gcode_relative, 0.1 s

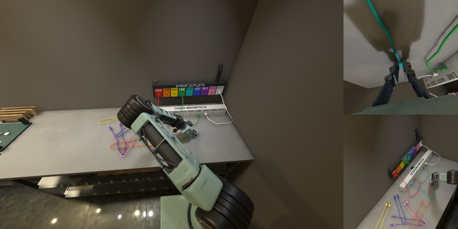R 535 -93 27, 18 -62 -76, 96 27 1, 14. Base. Head -4 44. Camera 2 129 756, 72 -5 -69, -7 -100 0

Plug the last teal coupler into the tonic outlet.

G91 G1 X0.0 Y0.0 Z13.5 A0.0 B0.0 C1.0 S0.0
